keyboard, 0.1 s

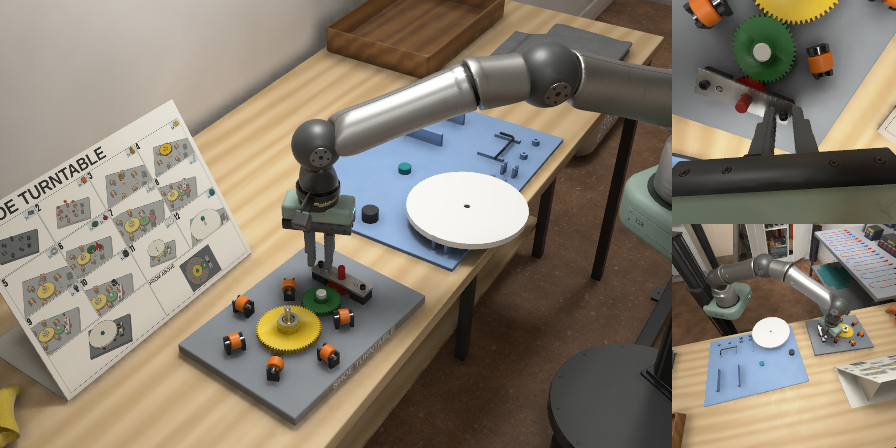R -36 942 1132, 0 100 0, -98 0 18, 17. Base. Camera 1003, -1 61 79, 100 1 0

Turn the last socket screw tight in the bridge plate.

> q13
